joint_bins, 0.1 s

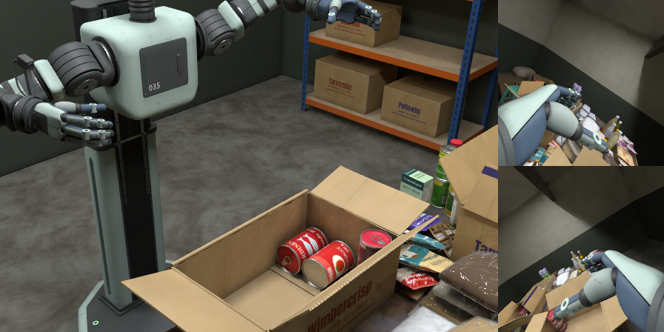R joints 140 113 74 120 39 -16 -8, 441 -373 464, 46 88 -11, 89 -46 4, 81, tips 13 -10 103, 18 89 104, 3 90 105, -11 90 102. L joints 143 55 70 125 54 39 53, 553 180 552, 76 -64 -12, -65 -76 -4, 81, tips 13 10 103, 18 -89 104, 3 -89 105, -11 -90 102. Torso joints 706. Camera 1273 -862 879, -62 63 -48, 71 70 0

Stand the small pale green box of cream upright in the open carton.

128 128 128 128 128 128 128 255 128 128 128 128 128 128 128 128 128 128 128 128 129 127 126 128 134 126 131 249 128 127 128 128 130 128 128 129 128 128 129 128 128
